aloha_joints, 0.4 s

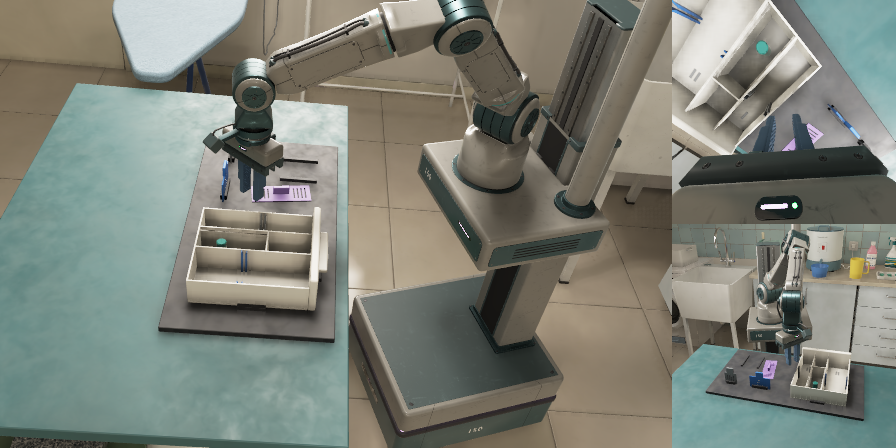R joints -31 39 -37 85 25 64 -43, 623 73 110, 1 1 -100, 54 -84 0, 24. Torso joints 475. Camera 842 1052 943, -28 -69 -67, -95 30 9
[-0.550, 0.673, -0.650, 1.492, 0.440, 1.118, -0.758, 0.22, 0.475]

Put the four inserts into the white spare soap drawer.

[-0.587, 0.599, -0.735, 1.675, 0.462, 1.037, -0.550, 0.22, 0.475]
